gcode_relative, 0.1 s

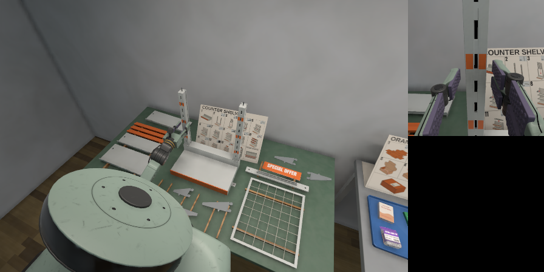R 806 295 1005, 100 1 1, 1 -100 0, 46. Base. Camera 58 -198 1796, 64 31 -70, 41 -91 -2

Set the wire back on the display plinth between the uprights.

G91 G1 X-10.3 Y-0.6 Z0.2
